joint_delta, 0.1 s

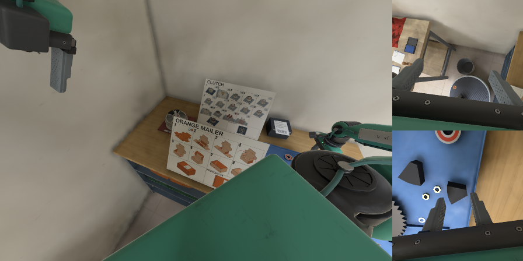R joints 75 122 -114 95 -84 52 -84, 122 -769 61, -1 0 -100, 80 -60 0, 41. L joints 151 15 -106 106 133 -115 -67, 379 98 589, 10 59 -80, 64 -66 -40, 110. Torso joints 772. Base. Head -30 49. Camera 120 -42 681, 57 -33 -75, -50 -87 0

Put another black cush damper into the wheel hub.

R502496491496501493499505 B500500500 E501500
